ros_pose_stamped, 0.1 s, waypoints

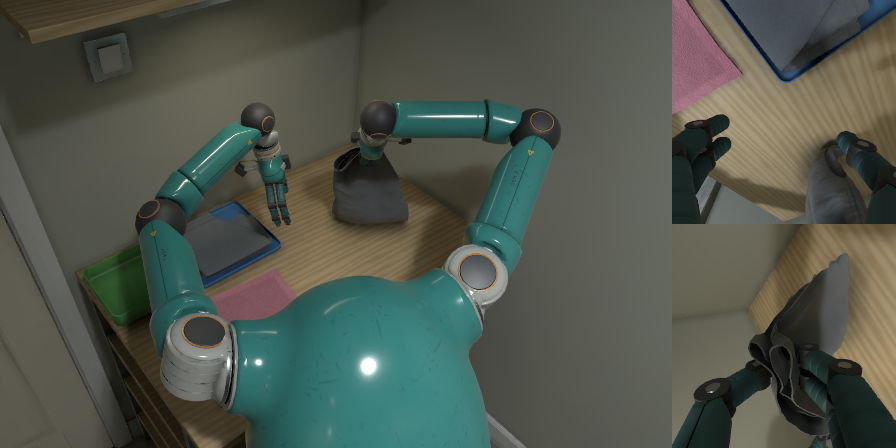R 547 -236 1061, 60 -22 -77, -73 24 -64, 0, tips 0 -10 146, 12 4 147, -12 4 147. L 553 -30 950, -7 -19 -98, 95 -32 0, 100, tips 0 59 146, 12 -58 147, -12 -58 147. Base. Camera -436 239 1820, 68 -28 -67, -35 -94 4
right_pose: {position: {x: 0.5467, y: -0.2363, z: 1.0606}, orientation: {x: -0.551, y: 0.763, z: -0.280, w: 0.189}}
right_gripper: {position: 0.0000}
right_thumb: {thumb_x: 0.0000, thumb_y: -0.0101, thumb_z: 0.1456}
right_index: {index_x: 0.0115, index_y: 0.0042, index_z: 0.1469}
right_middle: {middle_x: -0.0115, middle_y: 0.0044, middle_z: 0.1470}
left_pose: {position: {x: 0.5532, y: -0.0300, z: 0.9504}, orientation: {x: 0.810, y: 0.578, z: -0.084, w: 0.059}}
left_gripper: {position: 0.1002}
left_thumb: {thumb_x: 0.0000, thumb_y: 0.0591, thumb_z: 0.1455}
left_index: {index_x: 0.0115, index_y: -0.0582, index_z: 0.1466}
left_middle: {middle_x: -0.0115, middle_y: -0.0582, middle_z: 0.1466}
base: {forward: 0.0000, left: 0.0000, turn_left: 0.000}

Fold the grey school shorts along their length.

right_pose: {position: {x: 0.5526, y: -0.2386, z: 1.0760}, orientation: {x: -0.560, y: 0.777, z: -0.238, w: 0.161}}
right_gripper: {position: 0.0004}
right_thumb: {thumb_x: 0.0000, thumb_y: 0.0156, thumb_z: 0.1307}
right_index: {index_x: 0.0115, index_y: -0.0156, index_z: 0.1360}
right_middle: {middle_x: -0.0115, middle_y: -0.0158, middle_z: 0.1359}
left_pose: {position: {x: 0.5540, y: -0.0295, z: 0.9514}, orientation: {x: 0.810, y: 0.578, z: -0.084, w: 0.059}}
left_gripper: {position: 0.1005}
left_thumb: {thumb_x: 0.0000, thumb_y: 0.0591, thumb_z: 0.1458}
left_index: {index_x: 0.0115, index_y: -0.0591, index_z: 0.1464}
left_middle: {middle_x: -0.0115, middle_y: -0.0586, middle_z: 0.1465}
base: {forward: -0.0003, left: 0.0006, turn_left: 0.000}
